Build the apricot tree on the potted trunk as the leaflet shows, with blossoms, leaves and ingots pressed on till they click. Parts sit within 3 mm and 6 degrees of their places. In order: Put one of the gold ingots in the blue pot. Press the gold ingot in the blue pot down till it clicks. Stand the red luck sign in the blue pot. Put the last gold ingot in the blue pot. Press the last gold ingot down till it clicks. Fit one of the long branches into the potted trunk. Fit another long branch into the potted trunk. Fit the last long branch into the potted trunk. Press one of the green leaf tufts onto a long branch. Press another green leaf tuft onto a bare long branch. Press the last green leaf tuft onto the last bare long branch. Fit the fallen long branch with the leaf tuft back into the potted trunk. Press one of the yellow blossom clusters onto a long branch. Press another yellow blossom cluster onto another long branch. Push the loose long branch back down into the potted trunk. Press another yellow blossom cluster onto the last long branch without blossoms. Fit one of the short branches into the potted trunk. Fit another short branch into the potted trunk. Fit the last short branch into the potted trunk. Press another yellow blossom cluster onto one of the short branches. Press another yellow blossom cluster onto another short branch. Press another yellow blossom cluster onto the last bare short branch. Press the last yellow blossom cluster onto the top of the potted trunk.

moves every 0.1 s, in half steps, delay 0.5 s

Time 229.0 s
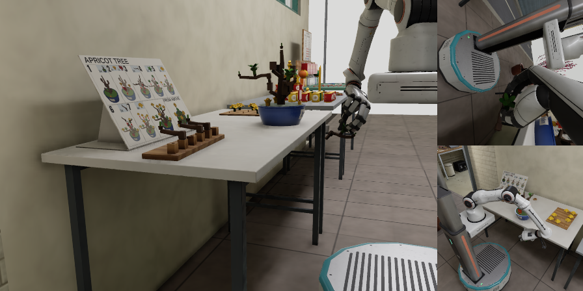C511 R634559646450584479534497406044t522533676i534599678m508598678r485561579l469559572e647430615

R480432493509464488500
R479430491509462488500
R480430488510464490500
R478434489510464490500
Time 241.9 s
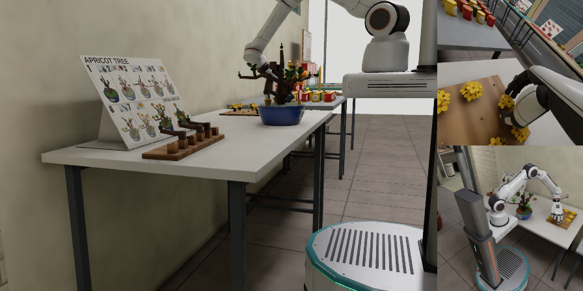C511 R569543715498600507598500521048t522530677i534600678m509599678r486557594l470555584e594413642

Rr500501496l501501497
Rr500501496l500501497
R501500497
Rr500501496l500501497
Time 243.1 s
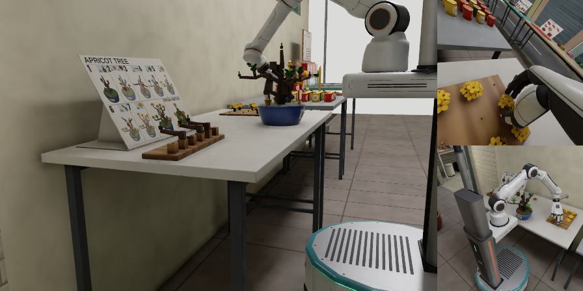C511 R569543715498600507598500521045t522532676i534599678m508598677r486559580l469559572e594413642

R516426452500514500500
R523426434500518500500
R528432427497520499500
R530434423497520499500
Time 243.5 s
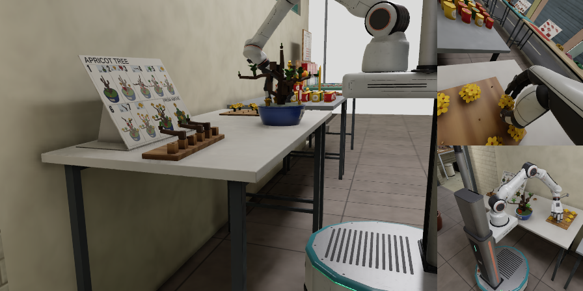C511 R570535714498600507598500519044t521533676i534599678m508597678r486560580l469559572e596408640

R531438421497520499500
R532440418497520499500
R530440419497518499500
R528442420497518499500
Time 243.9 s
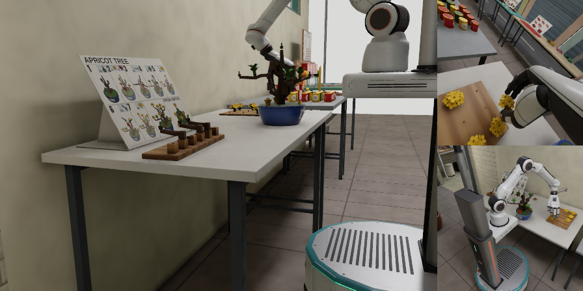C511 R574519701498600507600501507044t521533676i534598678m509597678r486561579l469559572e603396630

R531442416496520497500
R532444413496518497500
R532448413497518499500
R530452419497518499500
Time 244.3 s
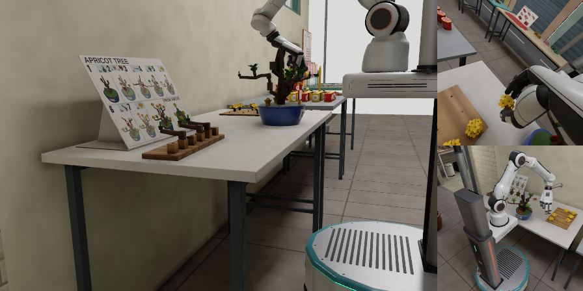C511 R581506684498600507600502493044t521533676i534598678m509597678r486561579l469559572e612385619

R529454422495516498500
R524462433495512498500
R517474456497508499500
R510486476497506499500
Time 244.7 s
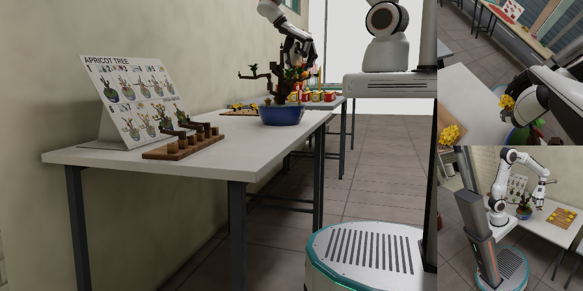C511 R589493663499600507598503478044t521533676i534598678m509597678r486561579l469559572e624377607

hold
hold
R500500500499500498500
hold
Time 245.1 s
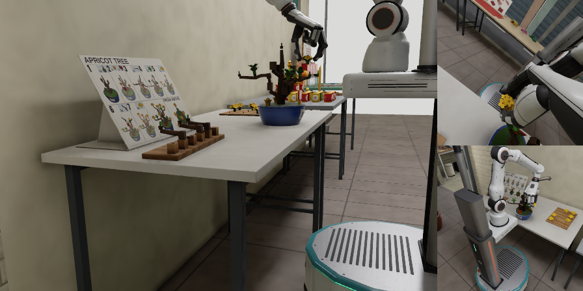C511 R593486651499600506596503471044t521533676i534598678m509597678r486561579l469559572e633374598

R502506499500502500500t504528493i497485496
R504520500498504501500
R507528501497504502500
R507530501497504502500
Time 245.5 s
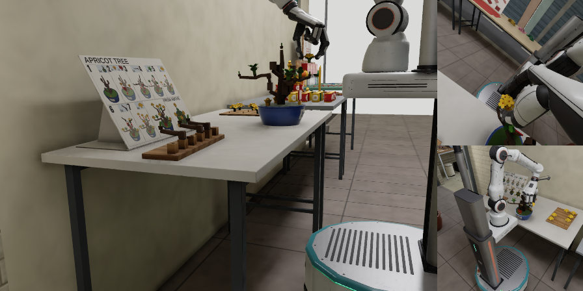C511 R593486650500600505595502470044t521533676i534598678m509597678r486561579l469559572e634374598

R504524500
R503516498
R501514497500500500500
R501514497
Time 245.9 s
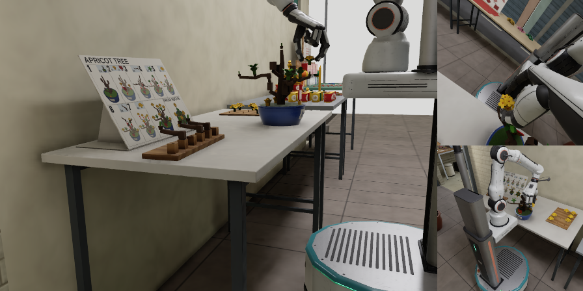C511 R594489650499600504595502468044t522532676i533598678m508597678r486561579l469559572e632374599

R500512500
hold
Rt501528493m500488496
hold
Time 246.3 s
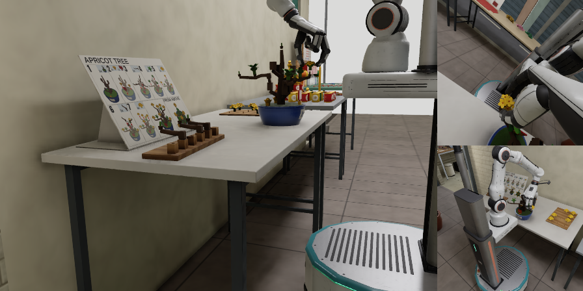C511 R594495650499600503594502467044t522533676i533598678m508597678r486561579l469559572e630375601

hold
R500496500
R500484500
R500476500
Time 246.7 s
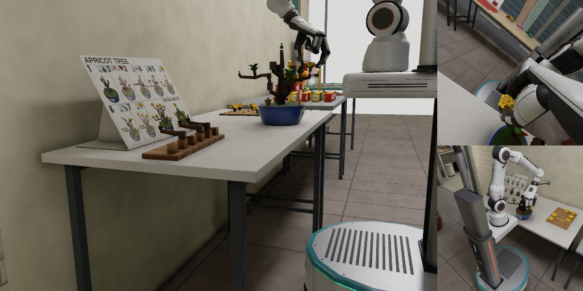C511 R594495650499600503594502467044t522533676i533599678m508597678r486561579l469559572e630375601

R502470499
R502470499
R500472500
R500484500
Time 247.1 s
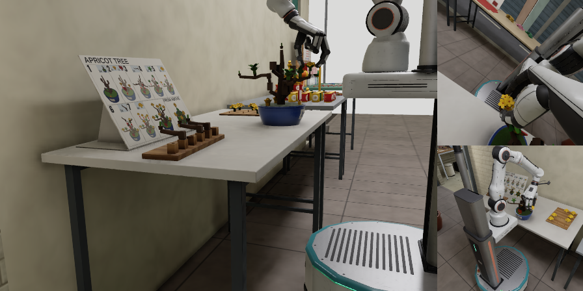C511 R594492650499600503594502467044t522533676i533598678m508597678r486561579l469559572e631375600

hold
hold
R501512502
R503522501
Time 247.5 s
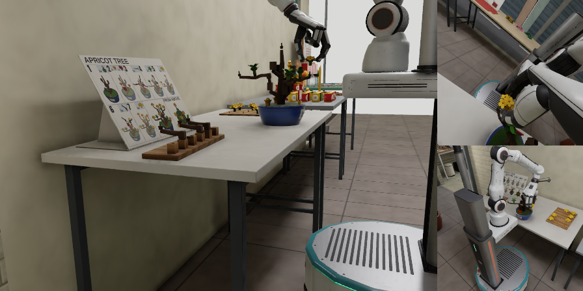C511 R594486650499600503594502467044t522533676i533598678m508597678r486561579l469559572e633374598

R503526501
R502524499501498502500
R502520499
R502514499
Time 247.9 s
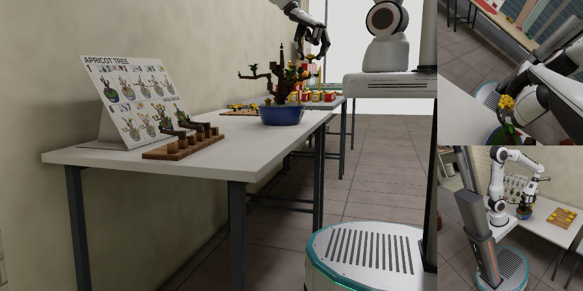C511 R594487650499600503594502467044t522533676i533598678m508597678r486561579l469559572e633374598

R500512500
R500514500
R500510500
hold
